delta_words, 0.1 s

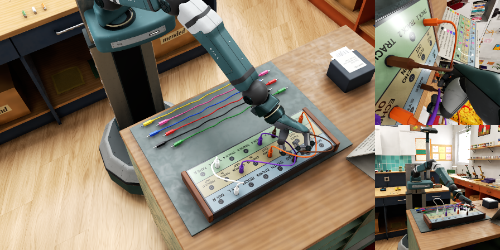R 255 1050 613, 5 67 -74, 100 0 6, 13, tips 17 27 107, 17 67 107, 6 43 74. Base. Camera 1147, -6 81 58, 100 7 0

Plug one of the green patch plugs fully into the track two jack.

R up 13 away 9 tipaway 0 open 1t500500500i500501500m500500500 B500500500
